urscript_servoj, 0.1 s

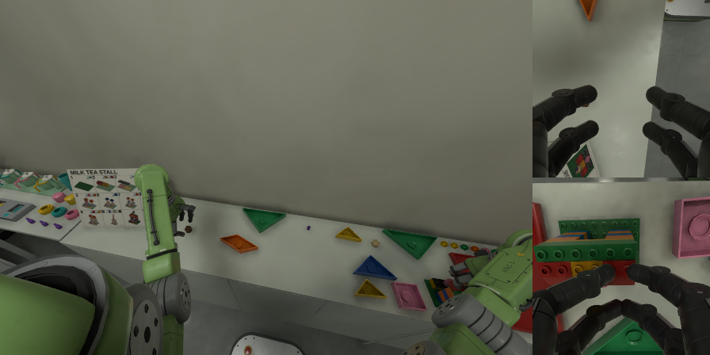R joints 50 23 42 36 136 125 -4, 432 -611 129, 0 0 -100, -1 100 0, 9, tips 19 -12 145, 18 13 146, -18 5 145, -18 -5 145. L joints 31 -27 91 52 68 -157 37, 410 394 217, 1 0 -100, -100 0 -1, 42, tips 19 29 146, 18 -29 146, -18 -29 146, -18 29 147. Torso joints 829. Base. Camera 114 14 820, 71 13 -70, 18 -98 0
servoj([0.8686, 0.4033, 0.7282, 0.6214, 2.3811, 2.1789, -0.0710]) # right
rq_move(236) # right
set_thumb([0.019, -0.012, 0.145]) # right
set_index([0.018, 0.013, 0.146]) # right
set_middle([-0.018, 0.005, 0.145]) # right
set_ring([-0.018, -0.005, 0.145]) # right
servoj([0.5443, -0.4649, 1.5936, 0.9024, 1.1842, -2.7353, 0.6418]) # left
rq_move(169) # left
set_thumb([0.019, 0.029, 0.146]) # left
set_index([0.018, -0.029, 0.146]) # left
set_middle([-0.018, -0.029, 0.146]) # left
set_ring([-0.018, 0.029, 0.147]) # left
set_torso([0.829])
set_base([0.000, 0.000, 0.0000])

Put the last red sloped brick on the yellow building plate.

servoj([0.8679, 0.4072, 0.7187, 0.6214, 2.3867, 2.1690, -0.0641]) # right
rq_move(255) # right
set_thumb([0.019, 0.011, 0.132]) # right
set_index([0.018, -0.021, 0.124]) # right
set_middle([-0.018, -0.028, 0.121]) # right
set_ring([-0.018, 0.029, 0.121]) # right
servoj([0.5435, -0.4646, 1.5936, 0.9020, 1.1839, -2.7352, 0.6425]) # left
rq_move(170) # left
set_middle([-0.018, -0.030, 0.147]) # left
set_ring([-0.018, 0.029, 0.146]) # left
